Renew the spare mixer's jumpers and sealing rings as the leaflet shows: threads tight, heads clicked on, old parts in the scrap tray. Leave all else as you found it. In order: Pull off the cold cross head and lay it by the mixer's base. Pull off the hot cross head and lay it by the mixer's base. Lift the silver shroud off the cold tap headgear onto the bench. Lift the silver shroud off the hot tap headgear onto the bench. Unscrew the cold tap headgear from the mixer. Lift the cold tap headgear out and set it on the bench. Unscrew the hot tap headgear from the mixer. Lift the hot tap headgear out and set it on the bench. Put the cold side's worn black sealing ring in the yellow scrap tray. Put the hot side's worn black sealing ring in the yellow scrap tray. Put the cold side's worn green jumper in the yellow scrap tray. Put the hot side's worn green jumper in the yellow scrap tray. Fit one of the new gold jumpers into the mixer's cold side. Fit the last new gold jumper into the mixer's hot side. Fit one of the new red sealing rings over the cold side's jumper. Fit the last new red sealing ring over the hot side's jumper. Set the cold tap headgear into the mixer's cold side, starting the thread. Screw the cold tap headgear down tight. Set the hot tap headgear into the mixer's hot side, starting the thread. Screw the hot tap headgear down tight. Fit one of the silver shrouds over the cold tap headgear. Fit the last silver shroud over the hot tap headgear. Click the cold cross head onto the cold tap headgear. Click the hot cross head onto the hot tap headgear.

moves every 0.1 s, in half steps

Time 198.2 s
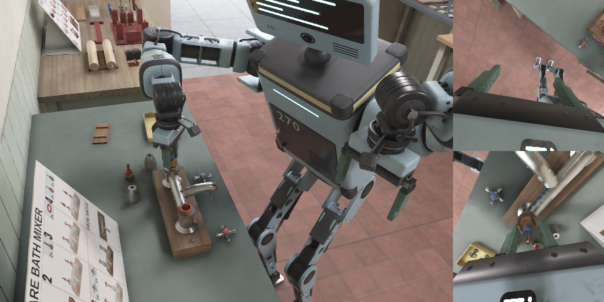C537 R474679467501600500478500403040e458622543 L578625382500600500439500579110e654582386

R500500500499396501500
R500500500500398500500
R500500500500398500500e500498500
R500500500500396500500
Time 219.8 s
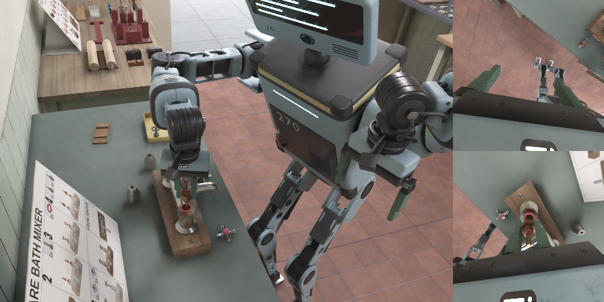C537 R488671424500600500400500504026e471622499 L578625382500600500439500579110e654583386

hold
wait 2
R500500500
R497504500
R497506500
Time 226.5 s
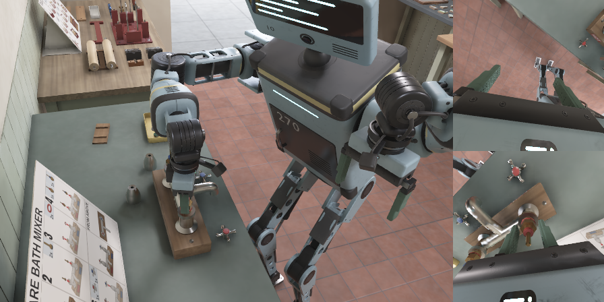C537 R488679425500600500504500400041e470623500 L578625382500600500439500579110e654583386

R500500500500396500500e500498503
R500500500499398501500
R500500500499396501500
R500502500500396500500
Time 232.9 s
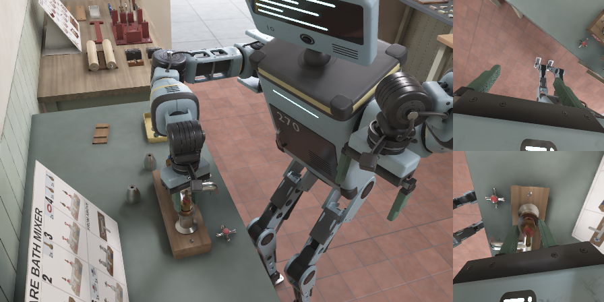C537 R487679425500600500417500444040e471621500 L578625382500600500439500579110e654583386

R500500500500476500500
R500500500500434500500
R500500500500406500500
R500500500499398501500
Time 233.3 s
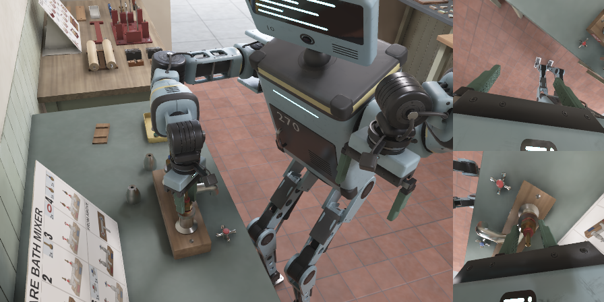C537 R488679425500600500457500410040e471622500 L578625382500600500439500579110e654583386

R500500500499398501500
R500500500500398500500
R500502500500396500500
R500502500500396500500
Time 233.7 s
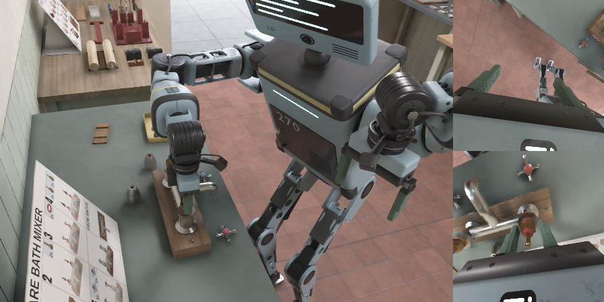C537 R488679425500600500533500406040e471624500 L578625382500600500439500579110e654583386

R500500500499396499500
R500498500499396499500
R499500501499396501500e500496500
R500500500499396501500
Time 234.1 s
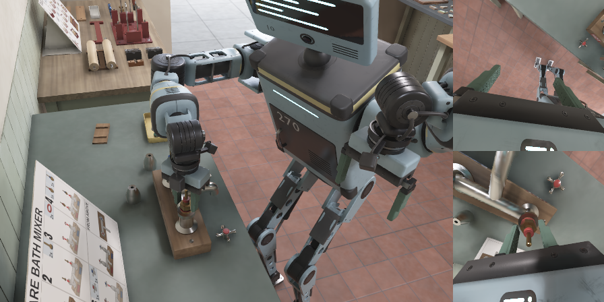C537 R487679425500600500590500457040e470624500 L578625382500600500439500579110e654583386

R500500500500396500500
R500500500500396500500
R500500500499396499500
R500500500499396499500
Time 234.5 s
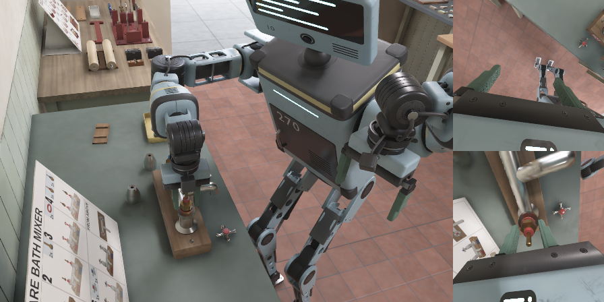C537 R487679425501600500594499534040e470625500 L578625382500600500439500579110e654582386

R500500500499396501500
R500500500499396501500
R500500500500396500500
R500500500500398500500
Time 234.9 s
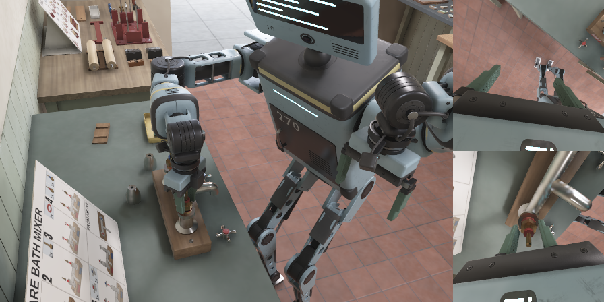C537 R488679425500600500542500591040e470626500 L578625382500600500439500579110e654582386

R500500500500398500500
R500500500500396500500
R500500500500396500500e500496500
R500500500500396500500
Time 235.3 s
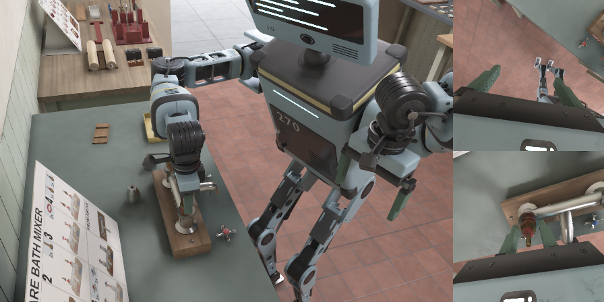C537 R488679425500600500465500594040e470626500 L578625382500600500439500579110e654583386

R500500500500396500500
R500500500499396499500
R500500500499414499500
R500500500499446501500
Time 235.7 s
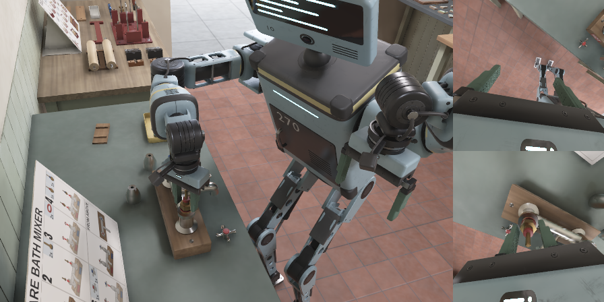C537 R488679425500600500413500550040e470627500 L578625382500600500439500579110e654583386

R500500500499474501500
R500500500500490500500
hold
hold
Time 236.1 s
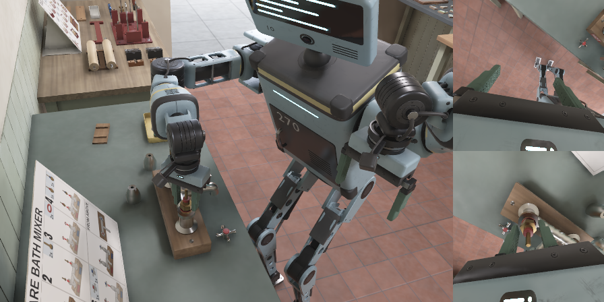C537 R488679425500600500410500543040e470627500 L578625382500600500439500579110e654583386

R500500500500502500460
hold
hold
hold
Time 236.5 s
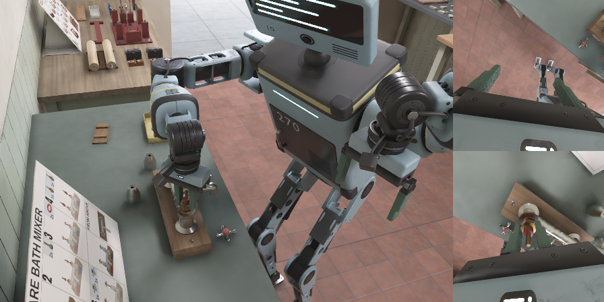C537 R488679425500600500410500544027e470627500 L578625382500600500439500579110e654583386

R500500500500524500500
R500500500500566500500
R500500500501596499500
R500500500501604499500
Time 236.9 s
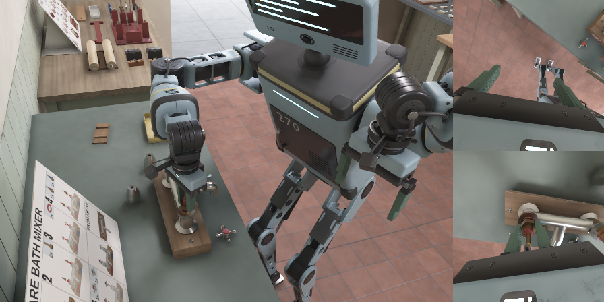C537 R488679425500600500445500583027e470627500 L578625382500600500439500579110e654583386

R500500500500606500500e500492500
R500500500500604500500
R500500500501606499500
R500500500503606500500
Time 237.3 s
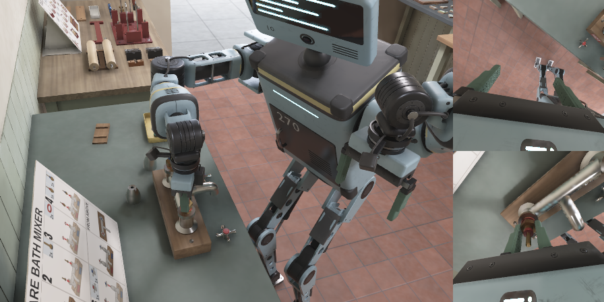C537 R488679425501600500522500598027e470626500 L578625382500600500439500579110e654583386

R500500500503606500500
R500500500501606501500
R500500500500606500500
R500500500501604499500
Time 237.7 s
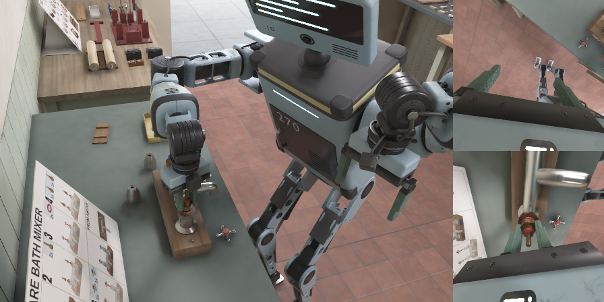C537 R488679425500600500586500552027e470626500 L578625382500600500439500579110e654583386

R500500500501604499500
R500500500501606499500
R500500500501606499500
R500500500501606499500e501490499
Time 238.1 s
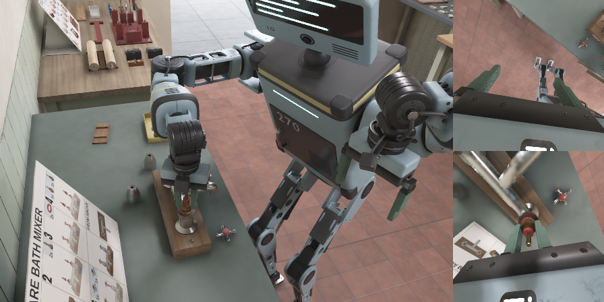C537 R488679425500600500597500475027e470625500 L578625382500600500439500579110e654583386

R500500500501606499500
R500500500501606499500
R500500500500604500500
R500500500500606500500
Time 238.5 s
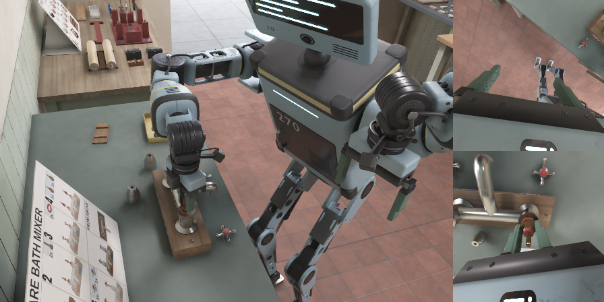C537 R488679425500600500549500413027e470624500 L578625382500600500439500579110e654583386

R500500500500606500500
R500500500500606500500
R500500500501606499500
R500500500501606499500
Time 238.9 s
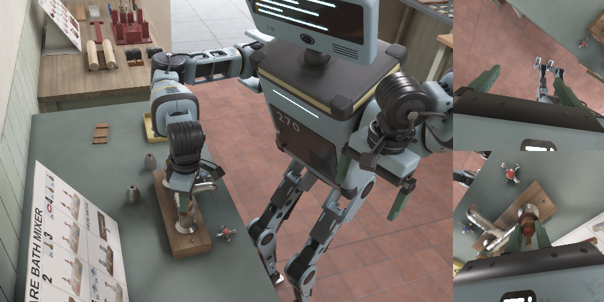C537 R488679425500600500471500404027e470623500 L578625382500600500439500579110e654583386

R500500500500606500500
R500500500501606499500
R500500500501582499500
R500500500500540500500
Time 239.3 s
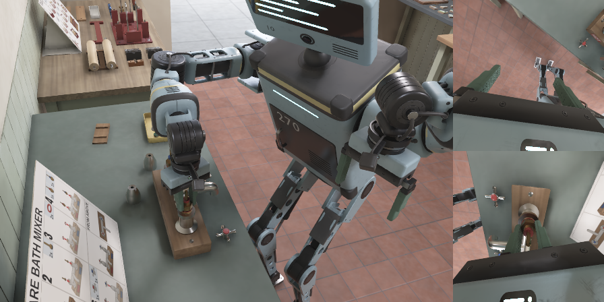C537 R488679425500600500418500443027e470622500 L578625382500600500439500579110e654583386

hold
hold
R500500500500500500513
hold
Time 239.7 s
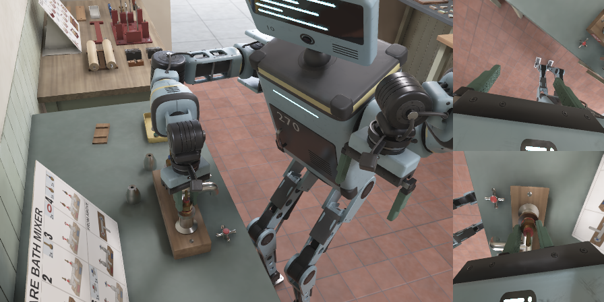C537 R488679425500600500417500444038e470622500 L578625382500600500439500579110e654583386

hold
hold
R500500500500492500500
R500500500500456500500
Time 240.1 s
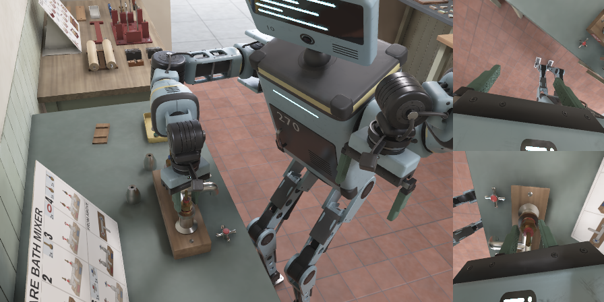C537 R488679425500600500421500438040e470622500 L578625382500600500439500579110e654583386

R500500500500416500500
R500502500500400500500e501498499
R500502500500398500500
R500500500499396501500
